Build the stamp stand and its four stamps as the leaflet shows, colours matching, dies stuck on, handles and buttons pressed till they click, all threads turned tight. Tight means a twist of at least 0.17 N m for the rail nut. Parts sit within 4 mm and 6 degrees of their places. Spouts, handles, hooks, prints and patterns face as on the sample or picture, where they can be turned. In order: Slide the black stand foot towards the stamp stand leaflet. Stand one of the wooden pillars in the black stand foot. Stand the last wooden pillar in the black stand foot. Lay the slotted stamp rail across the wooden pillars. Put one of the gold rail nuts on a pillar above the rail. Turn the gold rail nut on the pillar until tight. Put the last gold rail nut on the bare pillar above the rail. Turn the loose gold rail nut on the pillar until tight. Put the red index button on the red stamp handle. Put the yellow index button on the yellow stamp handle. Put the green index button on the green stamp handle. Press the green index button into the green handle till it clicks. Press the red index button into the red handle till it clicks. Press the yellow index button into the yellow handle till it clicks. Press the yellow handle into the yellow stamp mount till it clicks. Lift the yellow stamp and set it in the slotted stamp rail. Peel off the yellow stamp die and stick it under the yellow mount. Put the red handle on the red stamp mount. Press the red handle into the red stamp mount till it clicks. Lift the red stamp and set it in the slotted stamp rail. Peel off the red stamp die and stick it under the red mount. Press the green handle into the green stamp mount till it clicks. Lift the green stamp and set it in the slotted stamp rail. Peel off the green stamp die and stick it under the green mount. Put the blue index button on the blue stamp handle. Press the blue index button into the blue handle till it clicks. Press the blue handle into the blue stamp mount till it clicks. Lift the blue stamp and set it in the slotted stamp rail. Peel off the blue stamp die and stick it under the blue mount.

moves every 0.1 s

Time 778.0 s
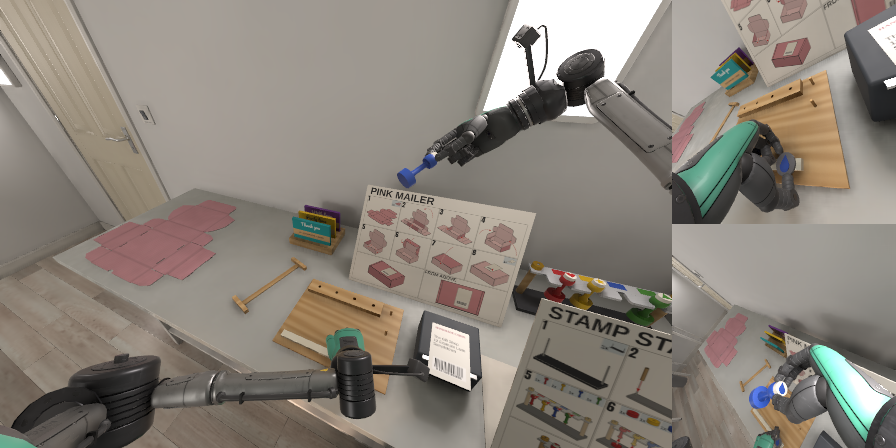C536 R547540362420551468491543590014t515530624i524559625m507560626r490543556l478542551e595539277 L505640307500600500506500400020t516479607i517433608m507456574r490460566l478461560e421593277 E509531

Lt500499499i500501499
Lt501495499i501502499m500500499r500500499l501499498
Lt501494499i501503499m500500497r500500497l501500497
Ll501500497
Li500504498m500500497r500500497l500500497
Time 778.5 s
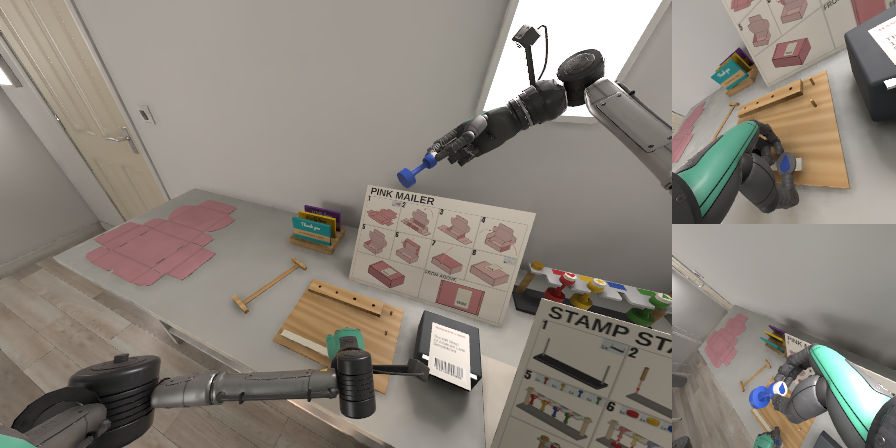C536 R547540362420551468491543590014t515530624i524559625m507560626r490543556l478542551e595539277 L505640307500600500506500400017t517477607i518433608m507456571r490460563l479461557e421593277 E509531

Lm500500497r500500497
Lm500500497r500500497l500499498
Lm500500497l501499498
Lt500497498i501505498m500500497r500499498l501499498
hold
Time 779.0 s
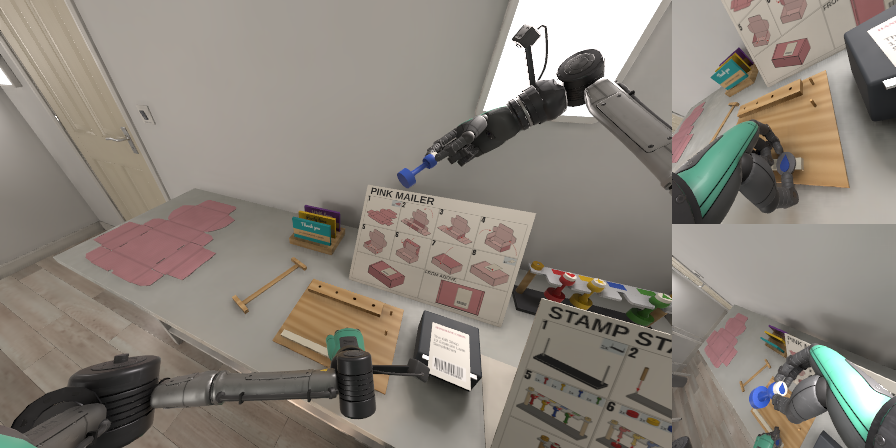C536 R547540362420551468491543590014t515530624i524559625m507560626r490543556l478542551e595539277 L505640307500600500505500400017t516476607i517433608m507456566r490459559l479460554e421593277 E509531

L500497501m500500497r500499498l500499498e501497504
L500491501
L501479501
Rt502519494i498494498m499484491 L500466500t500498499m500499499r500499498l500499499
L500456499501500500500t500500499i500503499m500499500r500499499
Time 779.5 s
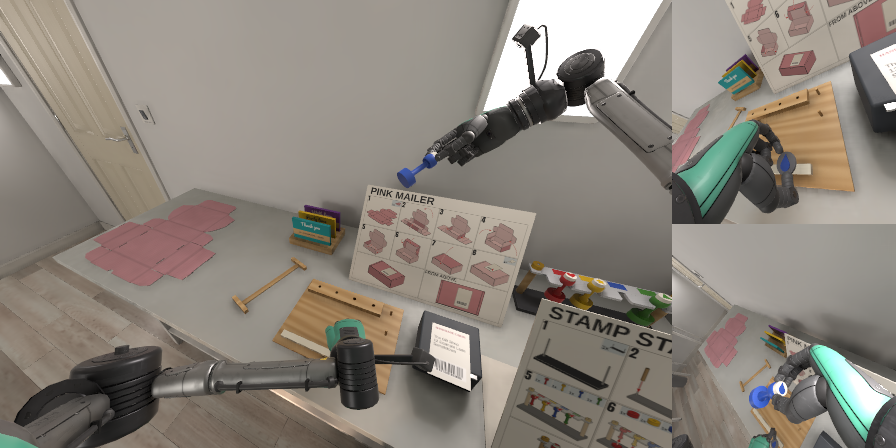C536 R547540362420551468491543590014t515530624i524559625m507560626r490543556l478542551e595539276 L505629307500600500506500400017t517476607i517433608m507456564r490458557l478458552e421591279 E509531

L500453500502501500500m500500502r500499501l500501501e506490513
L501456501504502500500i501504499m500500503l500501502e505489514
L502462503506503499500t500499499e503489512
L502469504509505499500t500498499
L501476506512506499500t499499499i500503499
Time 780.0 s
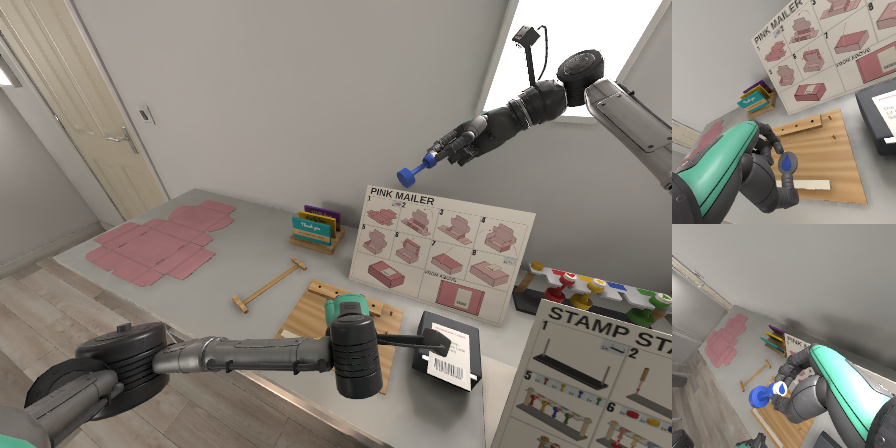C536 R547541362420551468491543590014t515530624i523559625m507560626r490543556l478542551e595539276 L506609309502599512500512401017t517476606i518433608m507455566r490458558l478459553e422586285 E509531

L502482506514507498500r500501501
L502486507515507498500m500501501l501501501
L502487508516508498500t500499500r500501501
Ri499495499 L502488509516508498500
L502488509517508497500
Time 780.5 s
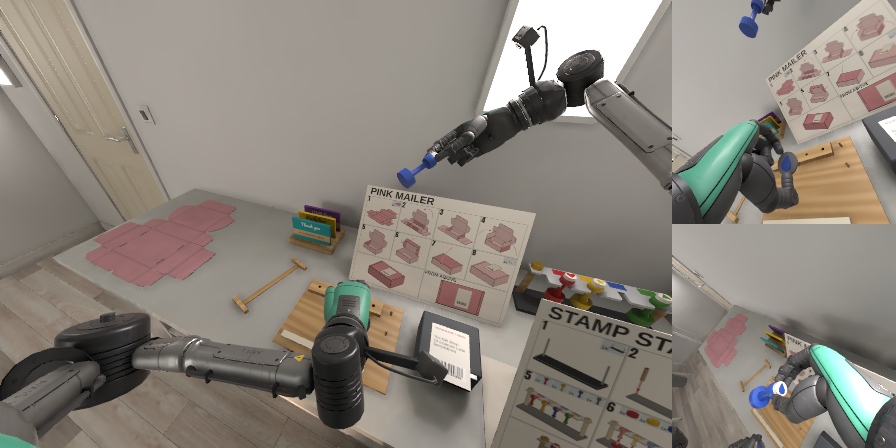C536 R547541362420551468491543590014t515530624i524559625m507560626r490543556l478542551e595539277 L507602314509592538488539409017t516477607i517433608m507456567r490459560l479460554e417582287 E509531

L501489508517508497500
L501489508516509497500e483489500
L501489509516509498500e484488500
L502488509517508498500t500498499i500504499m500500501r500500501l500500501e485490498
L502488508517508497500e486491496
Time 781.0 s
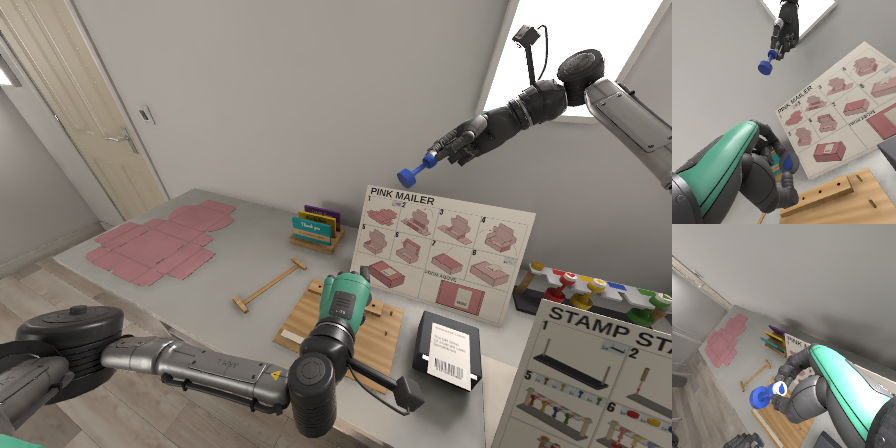C536 R547541362420551468491543590014t515530624i524559625m507560626r490543556l478542551e595539276 L508595320520576562478565427016t516476607i517434608m507456568r490459560l479460555e409577286 E509531

L501489508516508497500e485491496
L501490509516508498500e486492497
L501490510516508498500
L502489510517509497500
L501489510517509497500
